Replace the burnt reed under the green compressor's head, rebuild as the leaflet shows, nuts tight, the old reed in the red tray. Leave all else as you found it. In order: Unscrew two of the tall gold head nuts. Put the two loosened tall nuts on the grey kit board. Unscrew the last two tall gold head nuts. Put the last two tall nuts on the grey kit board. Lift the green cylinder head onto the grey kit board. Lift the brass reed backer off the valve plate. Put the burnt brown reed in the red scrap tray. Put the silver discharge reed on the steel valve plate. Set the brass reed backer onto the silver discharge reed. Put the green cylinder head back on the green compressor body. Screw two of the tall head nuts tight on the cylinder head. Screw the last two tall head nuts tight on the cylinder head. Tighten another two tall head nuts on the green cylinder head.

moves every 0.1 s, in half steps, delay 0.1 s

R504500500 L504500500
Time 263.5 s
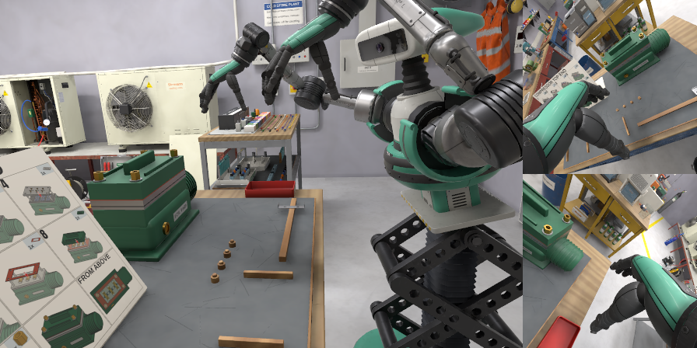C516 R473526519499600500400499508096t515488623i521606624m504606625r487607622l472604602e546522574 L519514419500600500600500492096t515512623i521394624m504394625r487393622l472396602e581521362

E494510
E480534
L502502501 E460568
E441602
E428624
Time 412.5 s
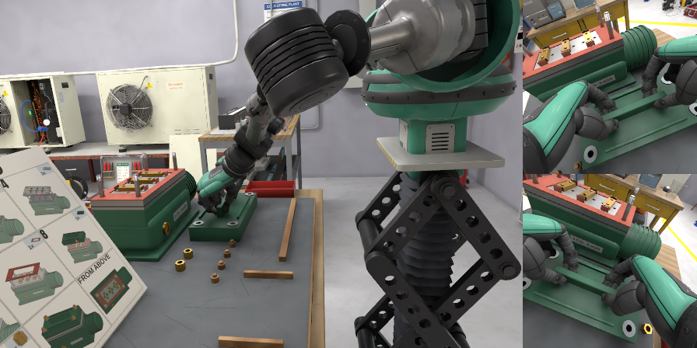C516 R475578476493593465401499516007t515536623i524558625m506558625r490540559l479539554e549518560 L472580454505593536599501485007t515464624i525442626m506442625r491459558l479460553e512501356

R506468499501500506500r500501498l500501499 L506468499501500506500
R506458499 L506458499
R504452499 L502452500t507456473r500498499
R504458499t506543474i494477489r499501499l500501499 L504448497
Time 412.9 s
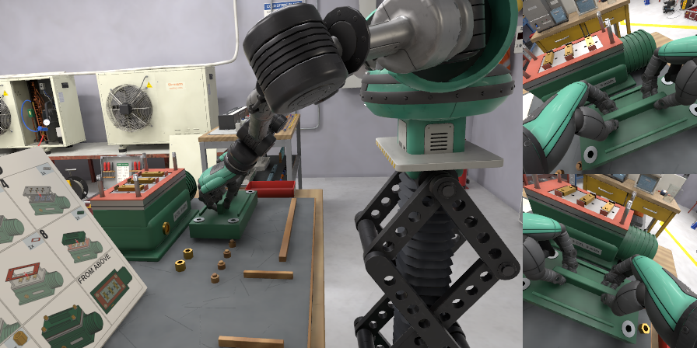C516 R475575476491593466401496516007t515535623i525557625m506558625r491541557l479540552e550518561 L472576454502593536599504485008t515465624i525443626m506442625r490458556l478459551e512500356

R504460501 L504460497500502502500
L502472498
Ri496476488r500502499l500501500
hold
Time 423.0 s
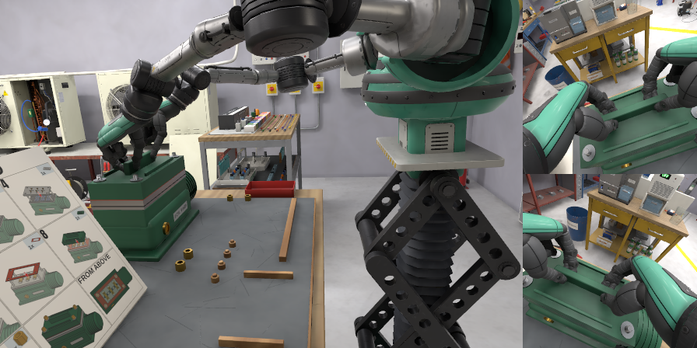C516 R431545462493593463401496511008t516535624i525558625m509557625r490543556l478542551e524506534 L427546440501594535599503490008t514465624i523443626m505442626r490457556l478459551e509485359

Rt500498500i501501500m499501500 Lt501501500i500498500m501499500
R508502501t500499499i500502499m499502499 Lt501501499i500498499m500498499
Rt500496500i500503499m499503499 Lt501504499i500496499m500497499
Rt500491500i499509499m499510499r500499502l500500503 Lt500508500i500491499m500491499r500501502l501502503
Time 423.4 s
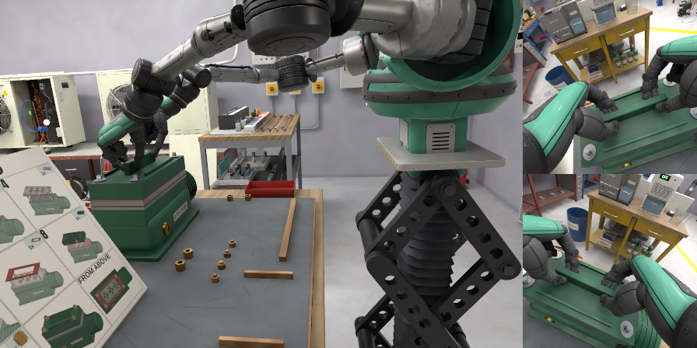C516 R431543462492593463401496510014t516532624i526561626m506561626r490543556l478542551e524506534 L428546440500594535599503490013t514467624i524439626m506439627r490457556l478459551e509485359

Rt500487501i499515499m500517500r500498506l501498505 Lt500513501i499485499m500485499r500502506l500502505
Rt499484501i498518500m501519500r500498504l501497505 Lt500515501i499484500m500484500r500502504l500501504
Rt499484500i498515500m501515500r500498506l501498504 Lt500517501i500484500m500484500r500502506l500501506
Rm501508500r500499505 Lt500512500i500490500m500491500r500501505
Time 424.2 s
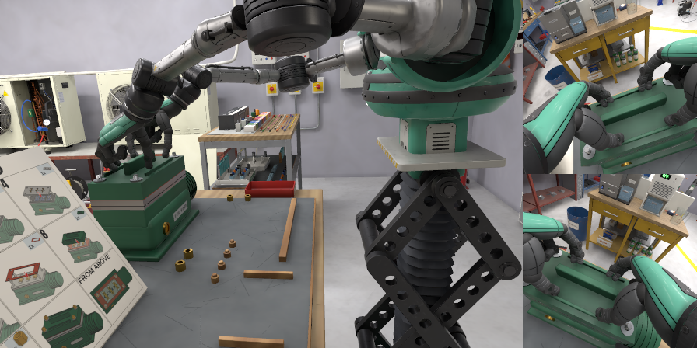C516 R432544462493593463401496510060t515509624i524584625m506584625r490540565l478539559e524506535 L428546440501594535599503490059t515490624i524416625m506416625r490460565l478461559e509485359

hold
Lt501501500
R500496500 L502496500
Lt501502500
R500494500 L500494500
R502488502 L500488498t500501500
R501478504 L499478496
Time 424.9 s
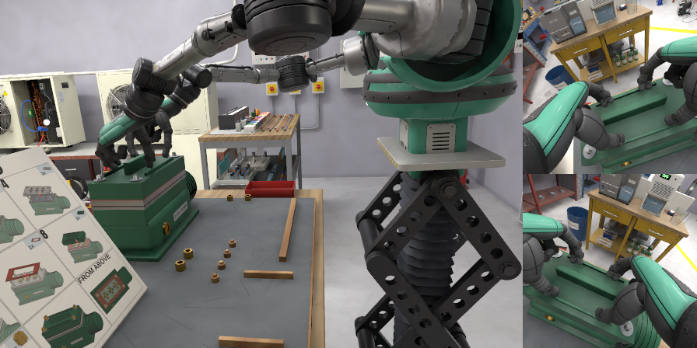C516 R432544462493593463401496510060t515509624i524584625m506584625r490540566l478539559e524506534 L428545440501594535599503490060t516491624i524416625m506416625r490460566l478461559e509485359

R501462510 L499462492
R502448514 L498448488t499499500
R502450514 L500450486
R501464510 L501464490
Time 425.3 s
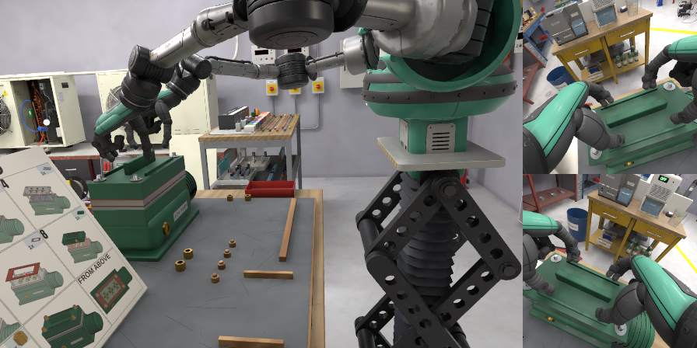C516 R432537463493593463401496510060t515509624i524584625m506584625r490540566l478539559e524504536 L428539439500594535599503490061t515491624i524416625m506416625r490460566l478461559e511483357

R501480504 L499480496
hold
R500498500 L500498500
hold
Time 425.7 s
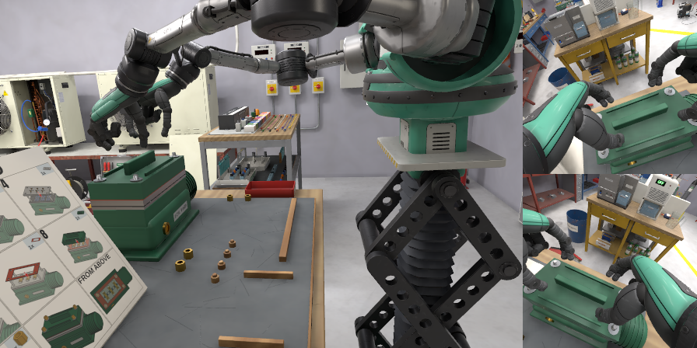C516 R432532465493593463401496510060t515509624i524584625m506584625r490540566l478539559e524502537 L428534437500594535599503490060t515491624i524416625m506416625r490460566l478461559e511482357

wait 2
R500500500
R496502501
R494504501
hold
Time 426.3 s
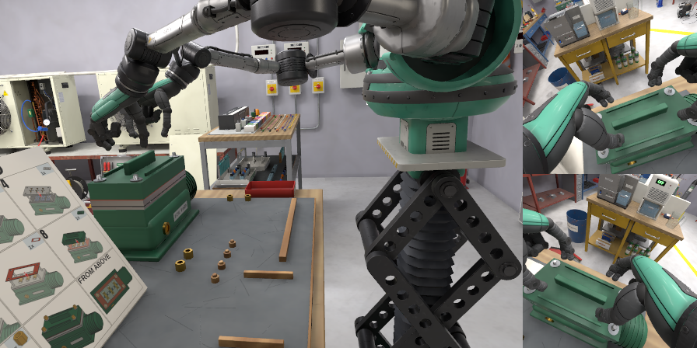C516 R432532465493593463401496510060t515509624i524584625m506584625r490540566l478539559e524502536 L428534437501594535599503490060t515491624i524416625m506416625r490460566l478461559e511482356

hold
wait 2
Lt500503501i499496501m499507498
Lt500510501i496488501m499526486
Lt500517499i494482499m499537467
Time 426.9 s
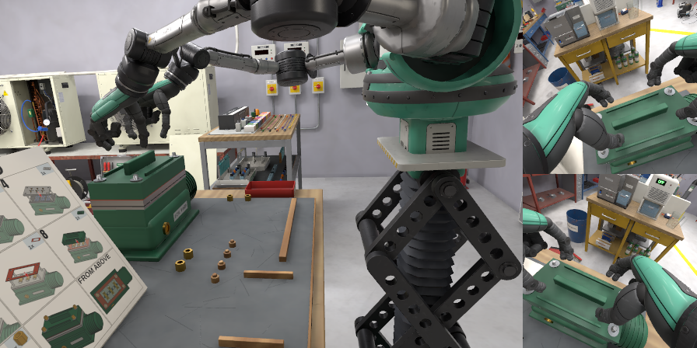C516 R431533465493593463401496510060t515509624i524584625m506584625r490540566l478539559e524502536 L428534437501594535599503490060t515491625i524415626m506417625r490460566l478461559e511482356

Lt500518498i493484497m500530458
Lm501515464
hold
Lm501501492
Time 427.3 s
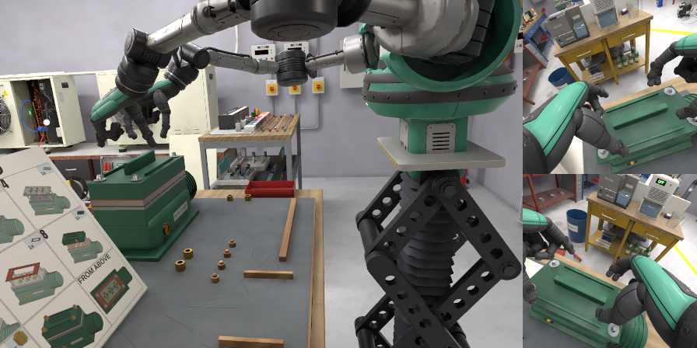C516 R431533465493593463401496510060t515509624i524584625m506584625r490540566l478539559e524502536 L428534437501594535599503490071t515511623i516396624m506455582r490460566l478461559e511482356

hold
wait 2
Rt500496501i498506501m499489496
Rt500488501i495513501m498471483
Rt501482499i494517499m499463464
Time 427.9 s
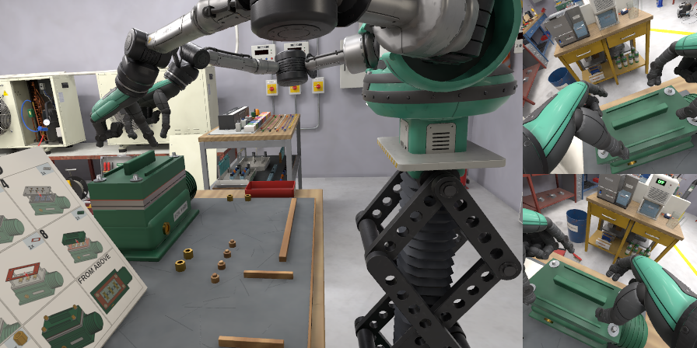C516 R431532465493593463401496510061t515508624i523586625m506582624r490540566l478539559e524502536 L428534437501594535599503490072t515512623i516395624m506456574r490460566l478461559e511482356

Rt501484498i494515498m501473459
Rt500490498i496509498m501487471
Rt500495499
Rm500498493
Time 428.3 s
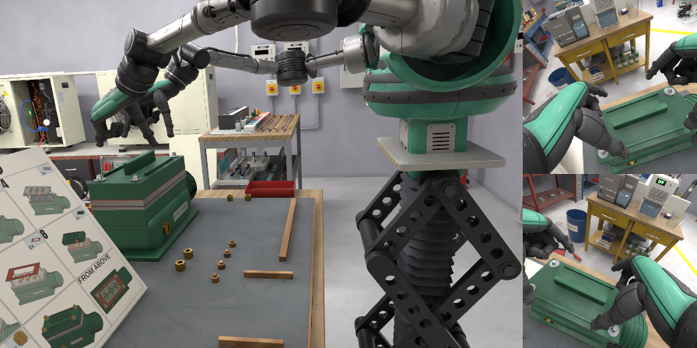C516 R431532465493593463401496510071t515490623i516605624m506545582r490540566l478539559e524502536 L428534437501594535599503490072t515512623i516395624m506456574r490460566l478461559e511482356

Rm500500495
Rt500506501i500498500 Lt500494502i499506502
R507500507502498500500t500512501i500493501 L509500495498502500500t500488502i499514502
R516502516t500512501i500489501 L522502487496504501500t500485501i499517501
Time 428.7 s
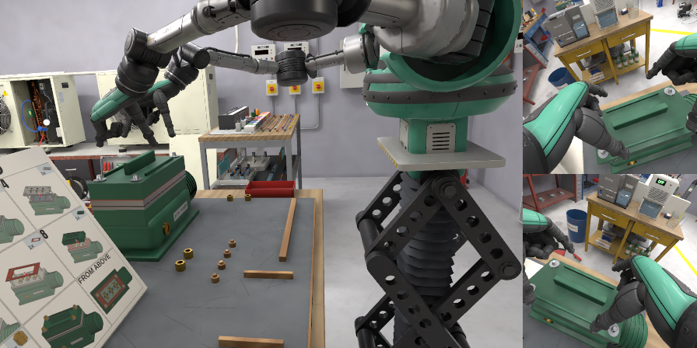C516 R431532465493593463401496510070t515489623i515604624m506544575r490540566l478539559e524502536 L428534437501594535599503490071t515511623i515395624m506456574r490460566l478461559e511482356

R534506535506496499500t500513500i500490500 L544504471492506501500e525492466
R552510553510494499500t500513500 L567506460490508501500t500492499i500510500e541494447
R567512569512494498500t500513500i500493499 L585510449486512502500t500490499i500512500e555496435
R574514576514492498500t500513500i500490500e555498575 L593518442484514502500t500486500i500513500e563506436
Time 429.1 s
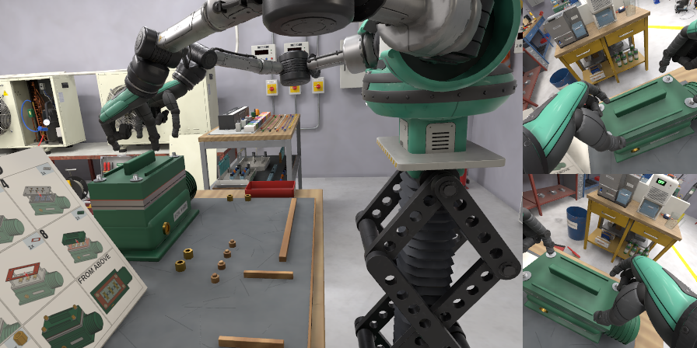C516 R437534471494594467400496508047t515505624i516590626m506544574r490540566l478539559e528502543 L435535432501595530599503487046t515496624i514413625m506456574r490460566l478461559e516481350

R576518578514492496500t500512500i500489500e561494574 L584538441482516503500t500487500i500512500
R574524578516492496500t500510500i500488500e564492567 L568560443482516503500t500489500i500505500
R571542572516490496500i500489500 L547586451482516501500t500496500
R566556565516490498500t500506499i500491499m500500499 L524598458484516500500t501493499i502511498m500500499r500500499
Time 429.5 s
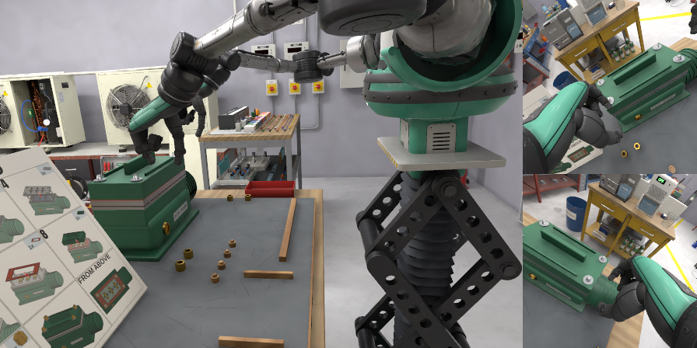C516 R452538487496597476400497502026t515520624i516578626m506544574r490540566l478539559e540502558 L452542420501598519597504476025t515481624i515427625m507456574r490460566l478461559e528483338

R558574552516490498500t500497500i499499500m501500500 L511608464484514502500t500502500i500501500m499500500r500500501
R548588539516490498500t500501500i500496500 L503610467484512502500t501500500i500501500r500500501
R540600524516490498500t501517496i502480495m500500498r500500498l501500499 L502606469486512502500t502483496i502515496m500500499r500500499l501499499e489522508
R533604515516492498500t500501500i500498500m499500500r500500501l501500500 L502598471488512502500t500500501i500499500m500500501r500499500l501500500e487520510
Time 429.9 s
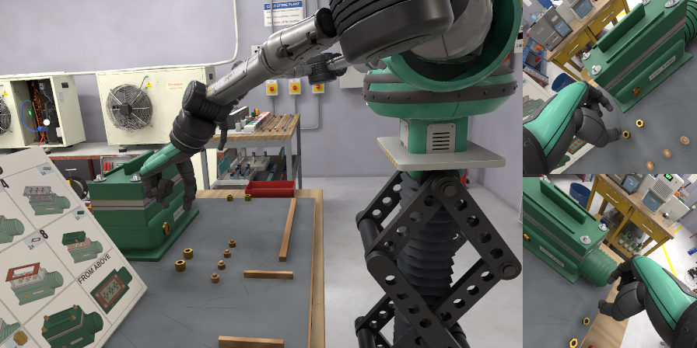C516 R464552499498599487400498495021t515522624i515572626m507544574r490540566l478539559e551504566 L456563412501600507594502467021t515479624i515431625m506456574r490460566l478461559e529489336

R528600512514492498500m500500501r500500501 L503574477490510503500t499501501r500499500e491516507
R524594509512494498500l500500501 L502548484492506501500m500500501r500500501l500500501e491512507
R519572507510496499500t500496501 L501522492i499496501
R513546504506496499500
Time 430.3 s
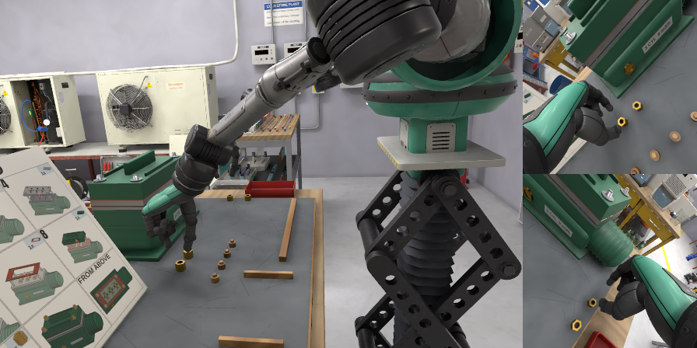C516 R470572502500600497401500490017t515524624i515569625m506544574r490540566l479539559e554510566 L456579406500600500592500460018t515476625i516431625m506456575r490459566l479461559e527492338

R507522503
hold
hold
hold
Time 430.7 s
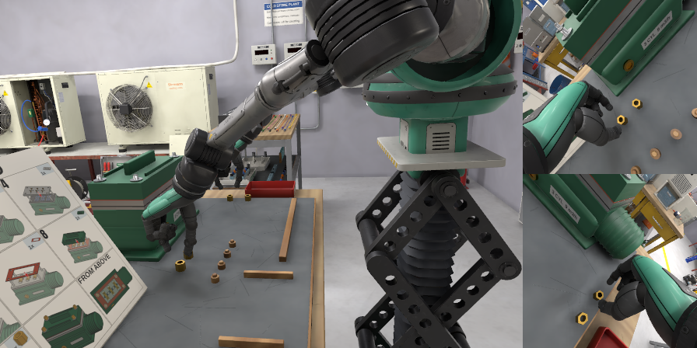C516 R472579503501600500401500488019t515523624i515570625m507544575r490540566l479539560e555512566 L456580406500600499592499460019t515477625i515430626m506456575r490460567l479461560e527493338

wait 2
R498498500
hold
R498498500 L500500500
hold
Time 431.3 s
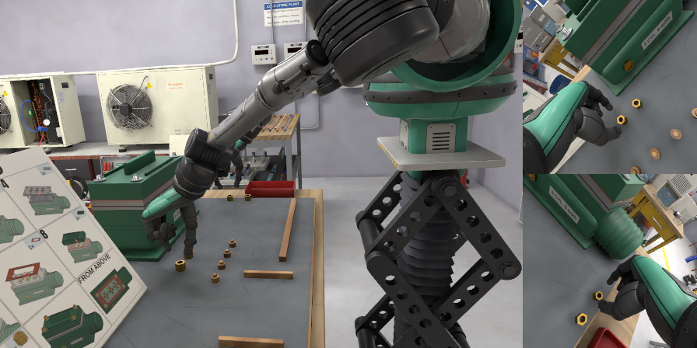C516 R471579503500600500401500488019t515523624i515570625m507544575r490540566l479539560e555512566 L456580406500600499592500460019t515477625i515430626m506456575r490460567l479461560e527493338

hold
R502508502502504500500t500502500i500499500 L500502502500496502500t500498500i500502500
R504518501502508502500 L500506502500490502500
R504528499502508502500 L500512502500480500500
R504532499500506500500e495508495 L500518500500474500500
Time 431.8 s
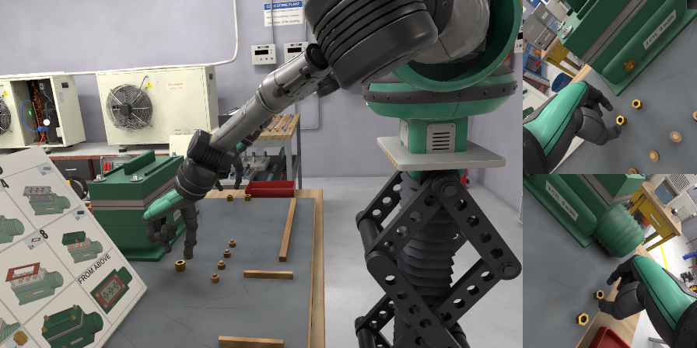C516 R471581503500600500400500492017t515525624i515569625m507544575r490540566l479539560e554513565 L456581406499600499593500464017t515475625i515431626m506456574r490460567l479461560e527493338

R502532500500504500500 L502522502500478500500
R500526502 L502524502500484502500
L500524500
R502504500 L500524500500498500500
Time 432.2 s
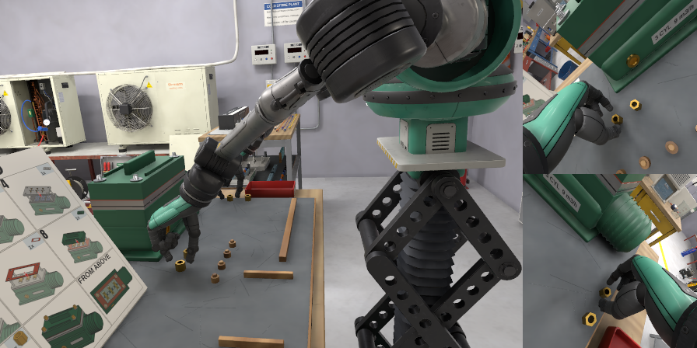C516 R472587503500600500400500494016t515525624i515569625m507544575r490540566l479539560e554515564 L456585407500600500597500477016t515475625i515431626m506456574r490460567l479461560e525497340

R502500500 L500516500
hold
hold
R500500500t500503500i500497500 Lt500496500i500503500
Rt500509500i500492500 Lt500494500i500506500
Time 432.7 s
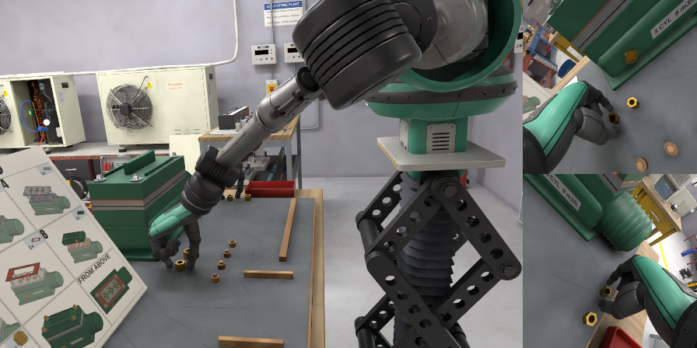C516 R472587503500600501400500494016t515525624i515569625m507544575r490540566l479539560e554515564 L456589407500600500597500478016t515475625i515431626m506456574r490460567l479461560e524498341

Rt500502499i500498499
Rt500507498i500493498m500500498r500500498l500500499 Lt500495500i500506500
Rt500503500i500496500m499500500r499500500l501500500 Lt500495500i500506500
Rt500502501i500498501r499500500l501500500 Lt500496499i500504499m500500499r500500499
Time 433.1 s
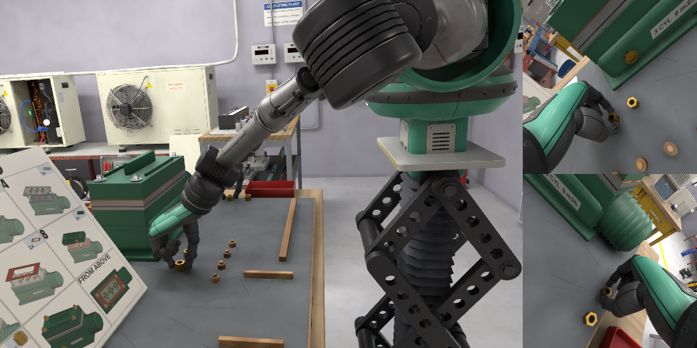C516 R472587503500600501400500494008t515530624i516563625m507544574r490540566l479539559e554515564 L456589407500600500597500478008t515469625i515437626m506456574r490460567l479461560e524498341

Rt500498500i500502500r500500501 Lt501491497i502509497m500500497r500500497l500500498
Rt501504498i501496498m500500498r500500499l500500499 Lt501486495i502514495
Rt501510496i501491496m501500497r500500497l500500497 Lt501485495m500500497r500500497l501500497
Rt501515496i502486496r500500497 Li502514495m500500497r500500497
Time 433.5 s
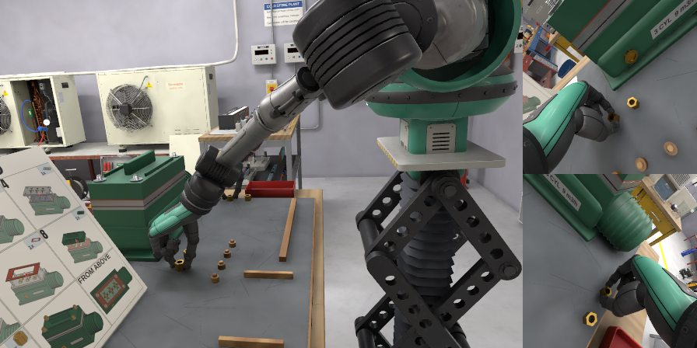C516 R472587503500600501400500494006t515531624i516562625m506544574r490540566l479539559e554515564 L456589407500600500597500478004t515467624i516440625m506456572r490460564l479461558e524498341

Rt501513497m500500497r500500497 Lm500500497r500500497l501499497
Rm500500497r500500497l501501498 Lm500500497r500500497
Rm500500497l501501498 Lm500500497r500500497l500500498
Rm500500497r500500497l501501498 Lm500500497r500500497l500500498
